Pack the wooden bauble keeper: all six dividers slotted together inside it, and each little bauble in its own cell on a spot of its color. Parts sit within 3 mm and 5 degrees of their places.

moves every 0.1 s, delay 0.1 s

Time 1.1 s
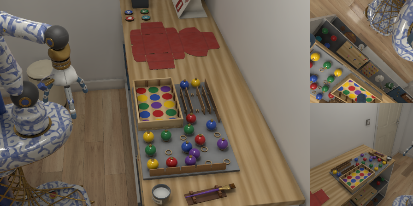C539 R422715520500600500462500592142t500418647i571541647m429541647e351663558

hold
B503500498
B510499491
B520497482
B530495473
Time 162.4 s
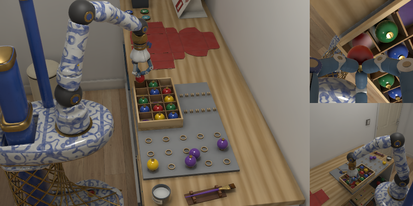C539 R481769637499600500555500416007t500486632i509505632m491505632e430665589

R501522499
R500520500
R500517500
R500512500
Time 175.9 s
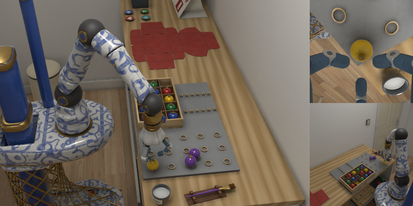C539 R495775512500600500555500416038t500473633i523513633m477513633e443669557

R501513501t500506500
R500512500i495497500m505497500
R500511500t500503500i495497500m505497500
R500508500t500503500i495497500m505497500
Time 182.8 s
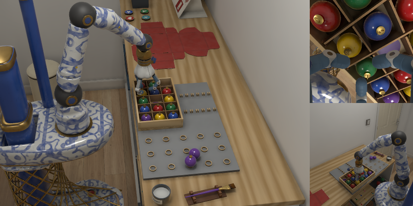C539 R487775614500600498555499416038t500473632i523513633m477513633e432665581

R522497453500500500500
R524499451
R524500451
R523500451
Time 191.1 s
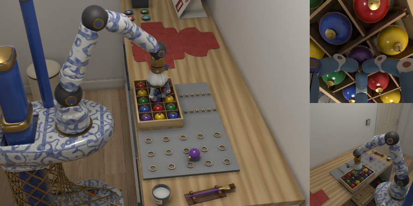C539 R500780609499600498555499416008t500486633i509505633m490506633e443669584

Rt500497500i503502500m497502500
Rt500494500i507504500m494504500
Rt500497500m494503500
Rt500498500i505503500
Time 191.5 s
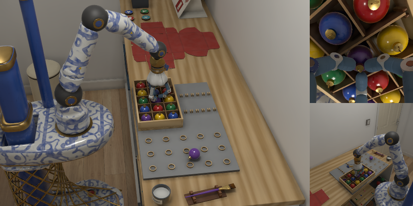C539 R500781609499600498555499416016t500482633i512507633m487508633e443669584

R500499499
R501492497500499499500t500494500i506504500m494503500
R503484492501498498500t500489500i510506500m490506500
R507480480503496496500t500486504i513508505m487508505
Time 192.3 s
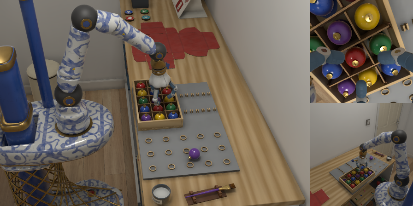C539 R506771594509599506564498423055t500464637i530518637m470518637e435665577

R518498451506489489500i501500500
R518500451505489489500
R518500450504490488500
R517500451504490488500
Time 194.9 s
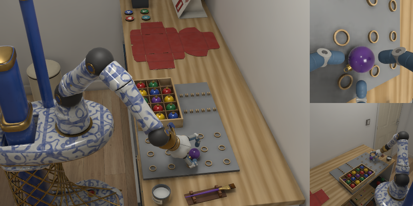C539 R535785526554575540583462459056t500464637i531518637m469518637e452683532

R505507504
R504506504
hold
hold
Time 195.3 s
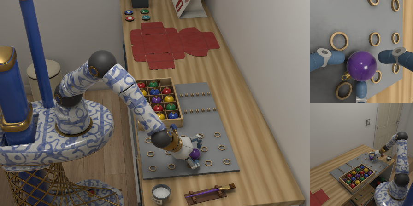C539 R537788527554575540583462459056t500464637i531518637m469518637e454685532

R500500500
hold
Rt500502499i498499497m503499497
Rt500505496i496498495m504497496
Ri496498496m504497496
Ri496498498m504498498
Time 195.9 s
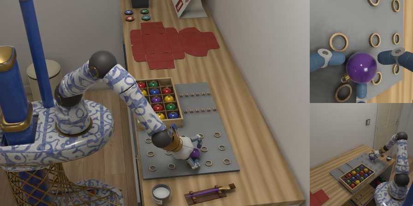C539 R537789528554575540583462459051t500467635i529517635m471517635e454685532

Ri496498499m504498499
Rt500501500i496498500m505498500
Rt500502500i499500500m504497500
Rt500503500m499500500
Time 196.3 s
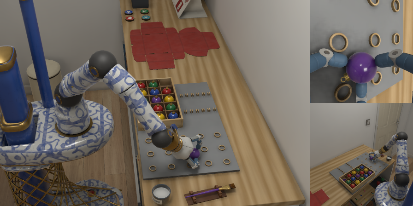C539 R537789528554575540583462459043t500469633i526515633m475514633e454685532

Ri500500499
Rt500499500i496497498m504498498
Rt500500499i493495497m508496497
Rt500503498i491494496m510495496
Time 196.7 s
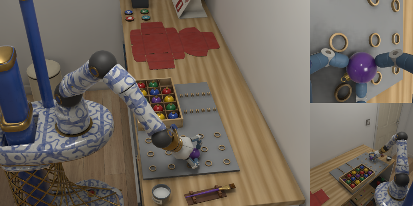C539 R537789528554575540583462459043t500471633i526515633m475514633e454685532

Ri491496496
hold
Rt500502499i494499498m505498498
hold
hold
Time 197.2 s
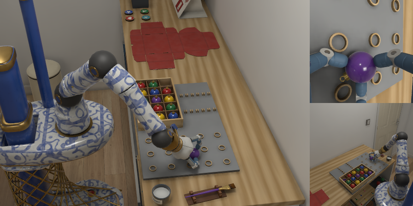C539 R537789528554575540583462459041t500470633i525513633m477513632e454685532

R500495500
R500489500
R500482501499500501500
R499478502497500505500
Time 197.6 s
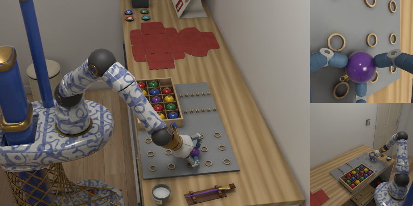C539 R537786528554575539583462459041t500470633i525513633m477513632e453684532

R498477505492501513500
R497479508487501520500t500503499m505497498
R497484510484501525500t500503498i493498497m506497497
R496490510483502527500t500504498i492497497m507497497
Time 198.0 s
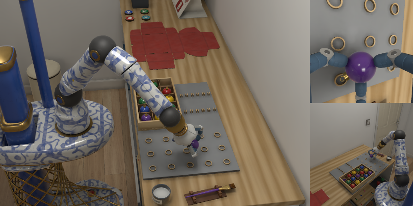C539 R535777530537589528589475462041t500470633i525514633m477513633e453678544

R496496510481503528500m508497496
R496500510481503528500
R496503511480503527500
R496507510480503527500
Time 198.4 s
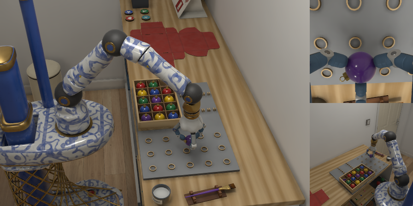C539 R533776533499600503592502460040t500470632i524514633m477513632e463680560

R496513510482502525500
R497518508485502521500
R497518505490501514500
R498515503495500506500
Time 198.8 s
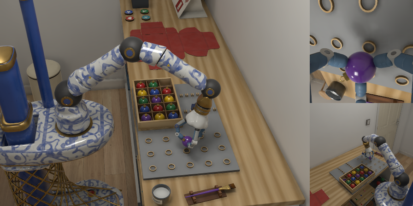C539 R530781536467592480586521454040t500470632i524514633m477513632e477694570

R498509500498500502500t500502499i495498498m505498498
hold
hold
hold
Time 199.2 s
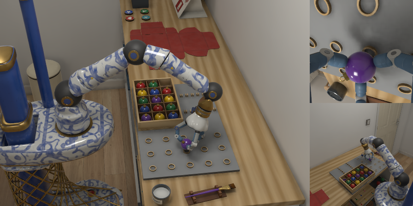C539 R530784536464591478586523454041t500470632i524513633m476513632e480698572

R500500500t500503499i494497497m506497497
R501502500t500504499i493497497m507497497
R501505500m508497496
R500506500t500502499i495498498m505498498
R500505499
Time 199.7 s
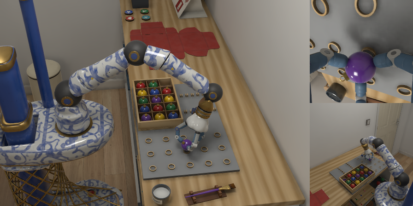C539 R530785536464591478586523454040t500470633i524513633m477513632e480698572

R500505499
R501505500
Rt500503499m506498498
Rt500504498i493497497m507497497
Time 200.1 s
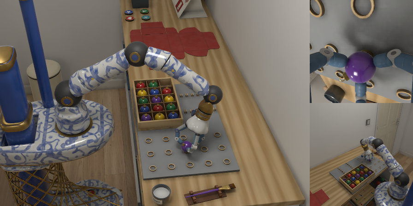C539 R530787536464591478586523454041t500470632i525513633m476512632e481699572

Rm508497496
hold
Rt500503499i495497498m506497498
Rt500501500i498499500m502499500
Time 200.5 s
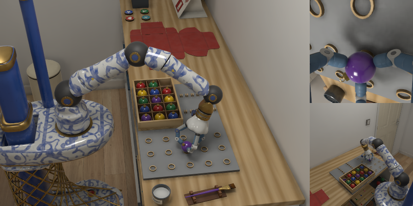C539 R530787536464591478586523454040t500470632i524513633m477512632e481700572

Rt500499500i500501500m499500500
Rt500498500i501501500m499501500
Rt500498500i502501500m498501500
Rt500498501i502501500m498501500
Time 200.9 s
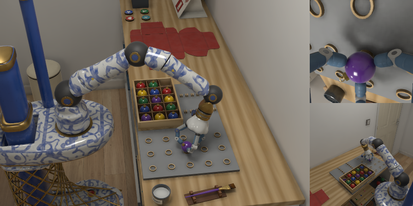C539 R530787536464591478586523454044t500468632i525514633m475513633e481700572

Rt500496504i505503503m495503503
Rt500498503m496504503
Ri503502502m497503502
hold
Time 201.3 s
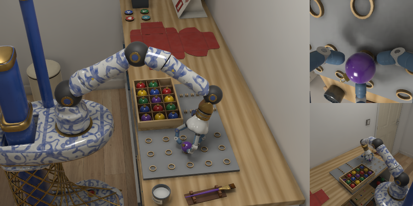C539 R530788536464591478586523454053t500465636i530517636m471516635e481700572

hold
hold
R502494501
R504489503
R505487503
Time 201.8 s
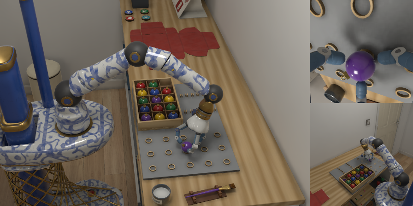C539 R531786537464591478586523454053t500466636i530517636m470517636e481699572

R504489503
R502493502
hold
hold
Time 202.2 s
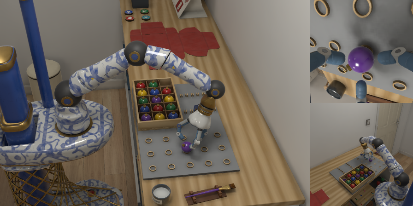C539 R532782538464591478586523454053t500466636i530517636m470517636e481699572

hold
R503493501t500506497i495498497m504498497
R505487502
R504482502501500498500m504498498
R502480501503500495500t500501499i497498499m503498499
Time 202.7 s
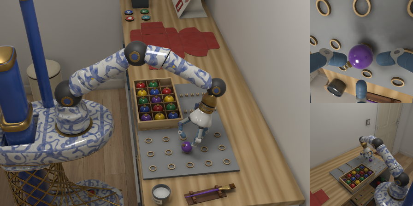C539 R533779538464591478586523454046t500470633i527516634m473516633e481699572

R496481498508500488500i497498500m503498500
R490484495512500481500
R486488492515500475500t500501500i499499500
R486492492517500473500t500502500
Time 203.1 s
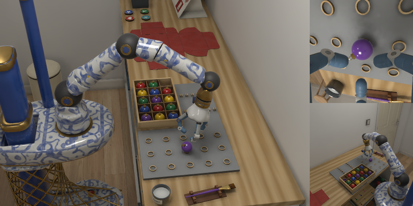C539 R532772538480597487589513456040t500471632i524514633m476514633e471687569

R486497492518500473500
R486499491518500473500
R486502491518500472500
R486505491517501473500
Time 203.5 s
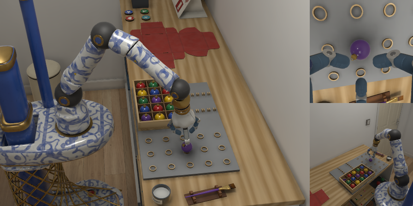C539 R528771535520597512589488456038t500473632i524513633m476513633e451672559

R486510491516501474500
R488514492514500477500
R493515494510500484500
R497514497506500492500
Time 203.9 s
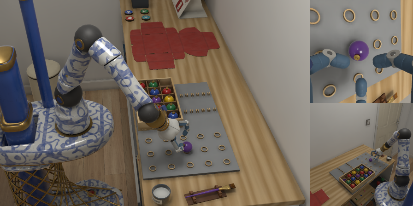C539 R523774533553579532580466451038t500473632i524513633m476513633e441670547

R499509500
hold
hold
hold
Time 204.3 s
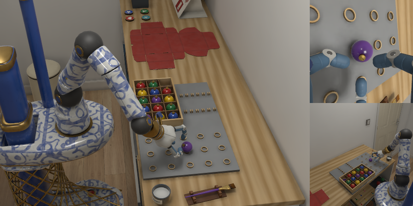C539 R522778532558573536578463449038t500473632i524513633m476513633e442673543

R504504502t500505501i495498500m505498500e506502501
R507508504t500510501
R509510505t500504500i495497500m505497500
R508509504t500503500i495497500m505497500
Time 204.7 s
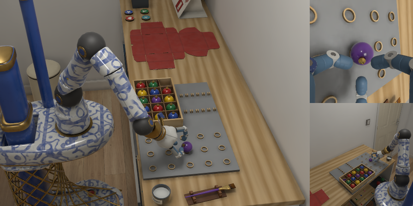C539 R524780533558573536578463449029t500479633i520512633m480512633e444673542

R507508504t500502500m504497500
R506507504t500503500
Rt500500499i497498499m503498499
Rt500502498i494497497m506497497
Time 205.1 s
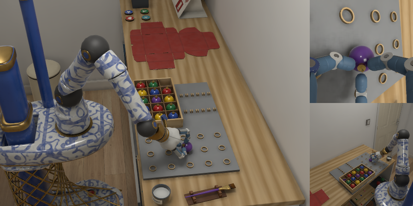C539 R527784534558573536578463449021t500482633i516509633m484509633e447676541

Rt500501500i499500500m501500500
Rm499501500
Rt500501501i499499501m501499501
R500500500t500505500i496497500m504498500
Ri496497500m504498500
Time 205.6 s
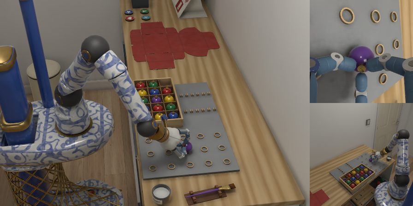C539 R527784534558573536578463449016t500483633i513508633m487508632e447676541

Rt500505500i496497500m504498500
Rt500505500i500500501m504498500
Rt500501499i498499499m501499499
Rt500502497i495497496m504498496
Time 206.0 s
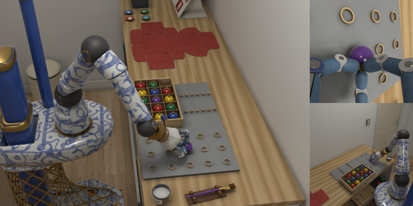C539 R527783534558573536578463449008t500488633i511506633m490506633e447676541

Rm504497496
Rt500503498i494497497m505497497
hold
hold
R500494500
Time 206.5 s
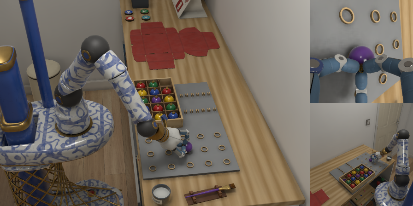C539 R527784534558573536578463449007t500488632i510505632m490506632e447676541

R500487501
R500478503
R499472507499500501500
R498469516498500503500
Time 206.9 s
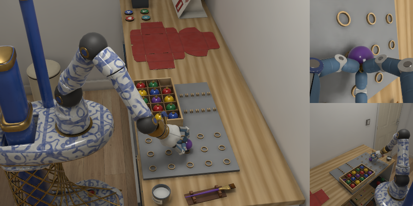C539 R527778535558573536578463449007t500488632i510505633m490505632e445673544

R496471526497500505500
R495477535496500506500
R494483542496500507500
R494490547495500508500
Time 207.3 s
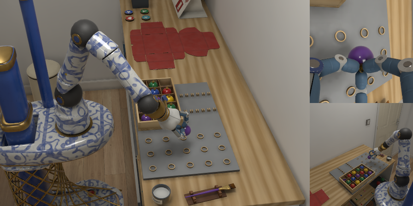C539 R525767545554578532580466450007t500488632i510505633m490505632e437667555

R494494551495499509500t500504498i494497496m505497497
R493497552495499509500i495497496
R492499552495500509500i494497496
R492499554494500509500i495497496
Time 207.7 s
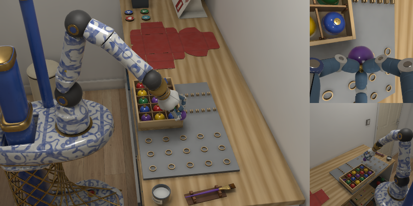C539 R522764566543586526584472453007t500488632i509505633m490505632e431664565

R493499553495500510500i494496496m506497496
R493499553495500510500i495497496m505498497
R492500553495500509500i494496495m506497496
R492500552495500509500i493496494m507497495
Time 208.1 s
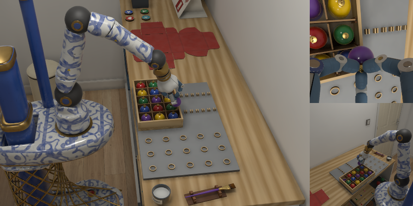C539 R519764589531593519587480455007t500488632i510505633m490505632e431663571

R492500553495500510500i494496495m506497496
R492501554495500510500i495497496m505497497
R493501552495500509500i494497496
R493501550495500508500
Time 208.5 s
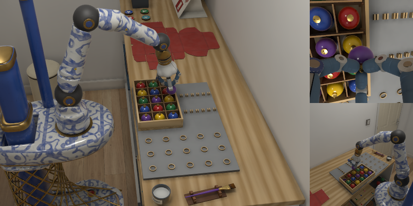C539 R515764611518598511589489457007t500488632i510505633m491505632e437666579

R493501549495500508500
R493502546496500508500
R494504541496500507500
R496506529497500505500
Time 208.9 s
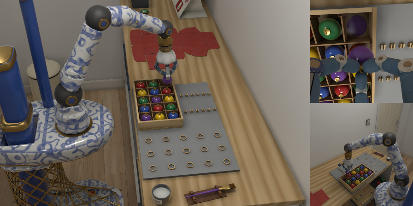C539 R512765632506600503590496457007t500488632i509506633m490505633e446671589

R497506517499500503500
R499503507
hold
R500500500500500500500
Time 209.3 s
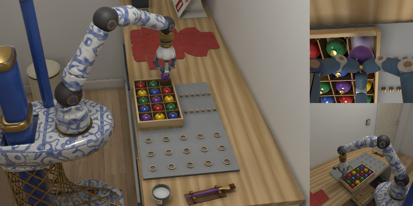C539 R511767641500600500590500457007t500488632i509506633m490505633e451675594

hold
R500501500
R501506500
R502512499499500501500
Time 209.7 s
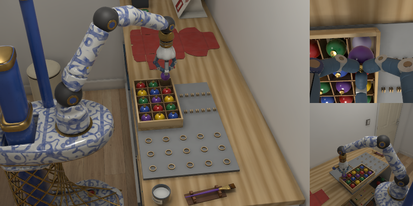C539 R511767641500600500590500457007t500488632i509506633m490505633e451675595

R502518499
R501521500
R499520500
R500516500
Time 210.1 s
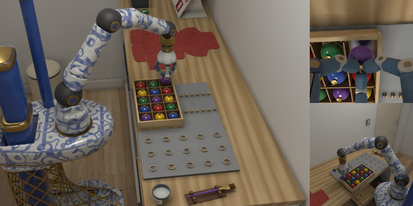C539 R512774641499600499590500457007t500488632i509506633m490505633e454678596

R500512499
R500508499
R500503500
hold
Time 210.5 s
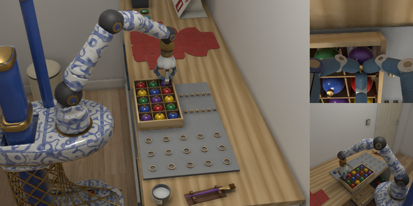C539 R512780641499600499590500457007t500488632i509506633m490505633e456679597

hold
R500500500t500502499i496497497m504498497
R500501500t500501500i499499499m502499499
Rt500499500i501500500m499500500
Rt500499500i501501500m499501500
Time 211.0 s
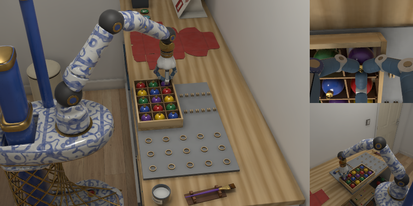C539 R512780641499600499590500457007t500488633i510505633m490505632e456679597

Rt500498500i502501500m498501500
Rt500497500i502502500m497501500
Rt500494500i505503500m494503500
Ri506503500m494504500
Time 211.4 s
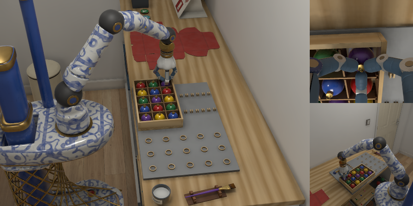C539 R512780641499600499590500457011t500486633i512507633m489506633e456679597

hold
hold
R500491500t500497500i503502500m498501500
R500482500t500492500i507504500m493504500
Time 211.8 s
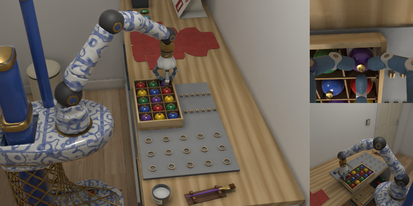C539 R512780641499600499590500457023t500481633i517509633m483510633e456679597

R500472500t500487500i511507501m489506501
R499466500t500486505i514509508m485508508
R496459501t500484512i514508512m486508512
R492456503500498500500i510506510m490506510
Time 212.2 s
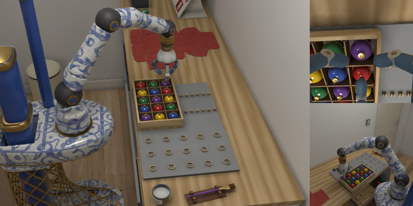C539 R511769641500600499590500457046t500469634i527516635m473515635e452676595

R487457505500497500500m495503506
R483460506500497500500t500496503
R484470505500497500500t500499501
R488483504500497500500
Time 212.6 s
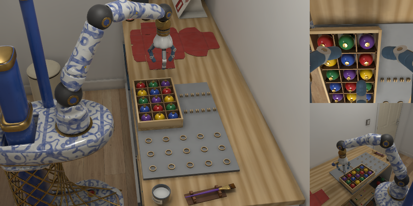C539 R506751643500600500592500460070t500457646i537522645m463521645e445672593

R494493502
hold
hold
hold
